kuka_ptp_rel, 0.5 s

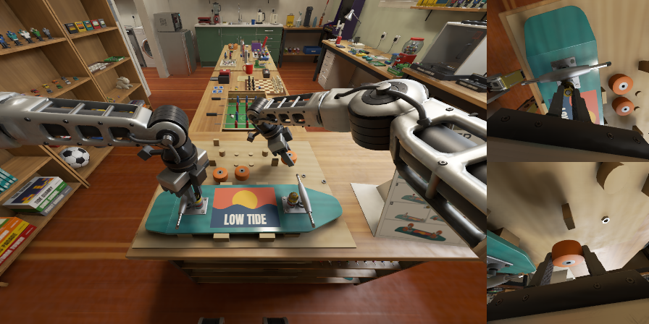R joints 91 2 -121 50 -90 95 -38, 547 -167 72, -6 -57 -82, 99 -11 0, 53. L joints 96 40 -104 119 -91 79 142, 368 129 105, 0 0 -100, 90 -44 0, 16. Torso joints 457. Base. Head 0 45. Camera 121 0 473, 71 0 -71, 0 -100 0

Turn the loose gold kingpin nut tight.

R: PTP_REL {A1 -0.15, A2 -0.06, A3 -0.04, A4 -0.17, A5 -0.04, A6 -0.10, A7 -0.04}
R: GRIP(42.8)
L: PTP_REL {A1 -0.07, A2 0.08, A3 -0.15, A4 -0.03, A5 -0.11, A6 -0.26, A7 -42.66}
L: GRIP(0.0)
SET_torso({t1 1.1})
